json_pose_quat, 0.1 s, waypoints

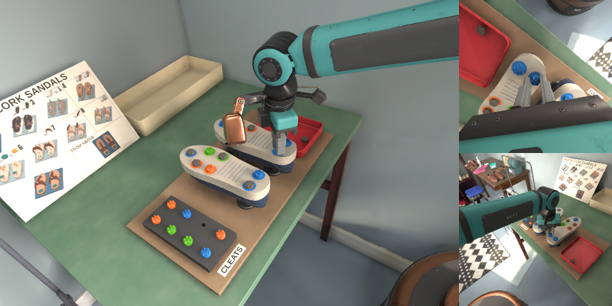R 636 187 124, 0 0 -100, -86 50 0, 19. Camera 280 603 610, 59 -44 -67, -67 -74 -10
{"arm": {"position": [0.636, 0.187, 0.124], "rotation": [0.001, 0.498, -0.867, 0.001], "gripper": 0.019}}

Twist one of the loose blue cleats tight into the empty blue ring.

{"arm": {"position": [0.637, 0.186, 0.120], "rotation": [0.001, 0.336, -0.942, 0.003], "gripper": 0.000}}
